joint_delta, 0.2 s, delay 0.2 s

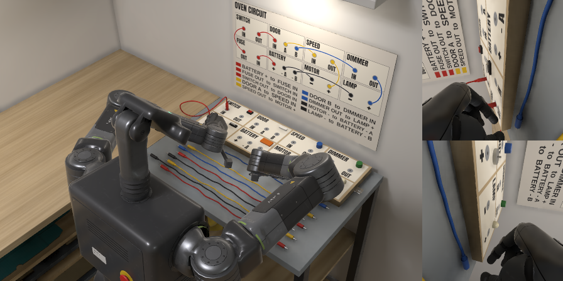R joints 104 9 -125 88 48 -98 67, 569 -167 50, 2 -82 -57, 100 1 3, 5, tips 15 32 125, 16 61 126, 6 44 74, -10 40 66, -21 39 59. L joints 87 38 -102 100 20 -99 46, 567 307 49, 4 82 -57, -100 3 -3, 4, tips 15 -33 124, 15 -61 125, 7 -44 74, -10 -40 66, -21 -39 59. Torso joints 225. Base. Camera -402 -664 1186, 54 53 -65, 67 -74 -5

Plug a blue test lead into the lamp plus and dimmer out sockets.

R461504518483466491495499t500500500i500500500m500500500r500500500l500500500 L483487496478493504514500t500500500i500500500m500500500r500500499l500500500 B500500500
